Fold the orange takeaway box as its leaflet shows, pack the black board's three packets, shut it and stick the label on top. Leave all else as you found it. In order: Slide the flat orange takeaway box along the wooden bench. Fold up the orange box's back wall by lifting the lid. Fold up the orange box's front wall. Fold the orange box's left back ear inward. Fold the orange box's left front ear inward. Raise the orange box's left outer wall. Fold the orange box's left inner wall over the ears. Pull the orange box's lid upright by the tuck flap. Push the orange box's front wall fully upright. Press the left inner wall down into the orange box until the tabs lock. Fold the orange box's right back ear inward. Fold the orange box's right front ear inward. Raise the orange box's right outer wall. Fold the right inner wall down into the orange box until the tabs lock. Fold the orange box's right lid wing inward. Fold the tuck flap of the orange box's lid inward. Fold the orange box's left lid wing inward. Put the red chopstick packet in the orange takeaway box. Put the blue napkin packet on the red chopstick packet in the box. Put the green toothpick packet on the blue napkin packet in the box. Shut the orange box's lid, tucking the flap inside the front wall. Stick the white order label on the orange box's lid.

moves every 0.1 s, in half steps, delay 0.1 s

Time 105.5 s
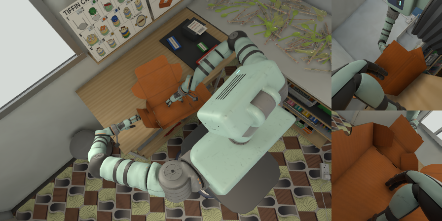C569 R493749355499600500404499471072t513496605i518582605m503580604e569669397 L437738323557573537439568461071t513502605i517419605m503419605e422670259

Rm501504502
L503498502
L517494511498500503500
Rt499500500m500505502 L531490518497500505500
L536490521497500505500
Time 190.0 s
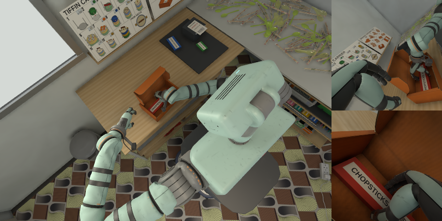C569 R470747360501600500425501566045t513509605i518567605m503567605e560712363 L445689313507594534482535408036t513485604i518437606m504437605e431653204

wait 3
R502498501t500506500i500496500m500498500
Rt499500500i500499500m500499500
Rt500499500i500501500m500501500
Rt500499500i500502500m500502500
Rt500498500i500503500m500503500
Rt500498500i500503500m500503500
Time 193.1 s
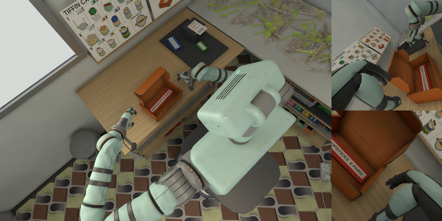C569 R510725379504600496424506565078t513494605i518584606m503585605e593713369 L445690313507594534482535408036t513485604i518437606m504437605e431653204

R593500573502484501500e606462502
R594500571502484501500e598462490
R596500570502484501500e589460484
R596500570502482501500e577462481
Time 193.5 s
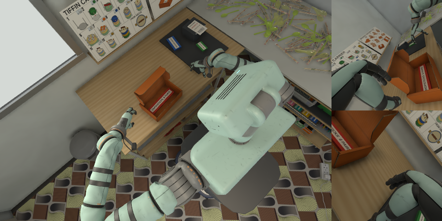C569 R528726393503600497418504557078t513494605i518584606m503585605e617704369 L445690313507594534481535408036t513485604i518437606m504437605e431653204

R594502571502482501500e564466479
R593502570502482501500e550470482
R594502568502482501500e538474486
R596500570503482499500e527478491
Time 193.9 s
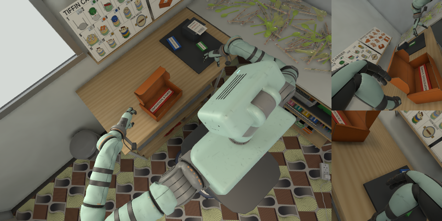C569 R551726411502600498410502544078t513494605i518584606m503585605e632696364 L445689313507594534481535408036t513485604i518437606m504437605e431653204

R596500570503482499500e516480498
R593500570503482499500e507482507
R594502568501482498500e498484518
R594502568501482498500e490484527
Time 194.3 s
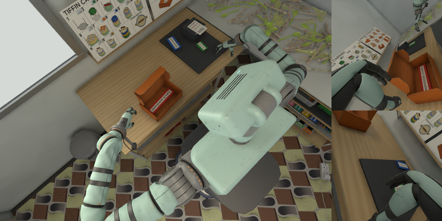C569 R570727425501600499406501533078t513494605i518584606m503585605e637691364 L445689313507594534481535408036t513485604i518437606m504437605e431653204

R570500553502486501500
R532500521
R506498502502498497500
hold
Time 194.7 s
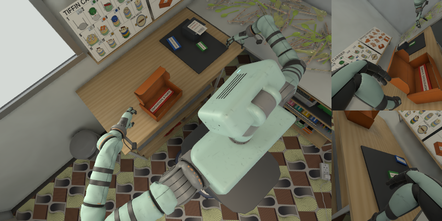C569 R588728438499600499403499522078t513494605i518584606m503585605e635689368 L445689313507594534481534408036t513485604i518437606m504437605e431653204

hold
hold
hold
hold
R499498497
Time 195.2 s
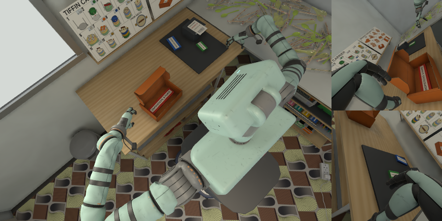C569 R587728438500600500402500522078t513494605i518584606m503585605e635689368 L445689313507594534481534408036t513485604i518437606m504437605e431653204

hold
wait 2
B500499503
B499496511
B498492522
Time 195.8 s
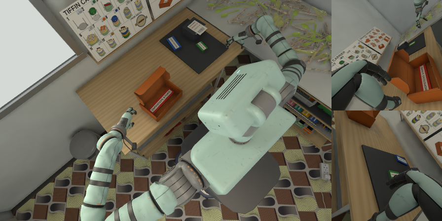C569 R587728438500600500402500522078t513494605i518584606m503585605e635689368 L445689312506594534482534408036t513485604i518437606m504437605e432653204

B498488533
B498484543
B497481552
B497478561
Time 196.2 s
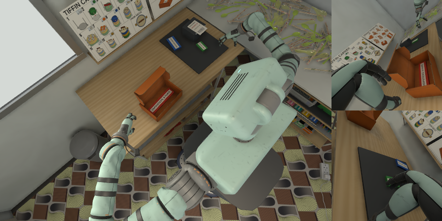C569 R575727443501600500401500512078t513494605i518584606m503585605e630689379 L446689305503594534491535407036t513485604i518437606m504437605e443653195

B497476567
B496474572
B496473574
B496472575
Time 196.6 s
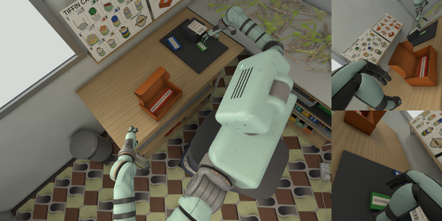C569 R548728451501600500400501491078t513494605i518584606m503585605e615689399 L450689289496594534510535407036t513485604i518437606m504437605e470653181

B497473575
B497474572
B497475567
B497477562
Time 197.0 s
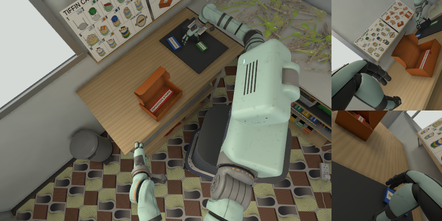C569 R517728454500600500405500469078t513494605i518584606m503585605e594689418 L459689273488594532531534411036t513485604i518437606m504437605e503653173

B497481554
B497484545
B498487535
B498491524
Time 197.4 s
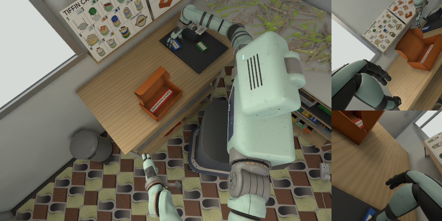C569 R494728451500600500412500453078t513494605i518584606m503585605e576689428 L468689263483594530546534418036t513485604i518437606m504437605e528653172

B499496512
hold
hold
hold
